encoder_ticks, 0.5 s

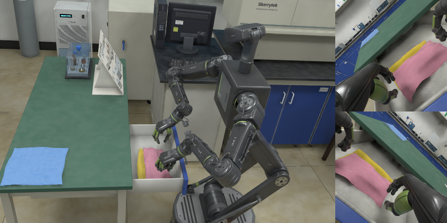R joints 59 33 -100 124 13 -84 93, 370 -55 758, 3 1 -100, 99 12 3, 22, tips 15 28 124, 24 65 125, 6 66 125, -10 40 66, -22 39 59. L joints 51 56 -93 130 9 -70 85, 375 164 756, 5 -2 -100, -99 11 -6, 22, tips 15 -29 124, 23 -66 125, 7 -66 125, -10 -41 66, -22 -39 59. Torso joints 382. Base. Camera 614 1409 1918, -15 -82 -55, -99 11 9
2715,2422,907,3462,2200,1088,3111,22,15,28,124,24,65,125,6,66,125,-10,40,66,-22,39,59,2632,2680,990,3524,2152,1257,3013,22,15,-29,124,23,-66,125,7,-66,125,-10,-41,66,-22,-39,59,382,0,0,2048

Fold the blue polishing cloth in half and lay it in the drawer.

2774,2422,952,3496,2310,1049,3089,19,14,29,124,24,64,124,6,65,125,-10,40,66,-22,39,59,2713,2703,1010,3561,2283,1229,2968,16,15,-35,124,23,-65,126,7,-63,125,-10,-40,65,-21,-39,59,384,0,0,2048
